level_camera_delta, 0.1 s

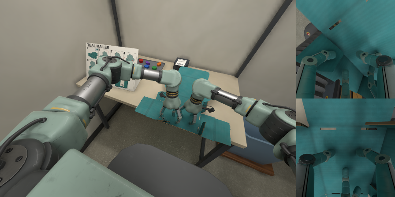R 242 574 387, 0 100 0, -81 0 -59, 55, tips 0 -36 147, 31 18 147, -30 18 146. L 134 546 361, 9 96 -27, 48 20 85, 54, tips 0 35 147, 28 -17 146, -31 -18 146. Base. Camera 592, 0 73 69, 100 0 0

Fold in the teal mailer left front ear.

R501515499500500500503t500498501i499498501m495500502 L491491526506486501501t500500500i501499501m500500500 B500500500
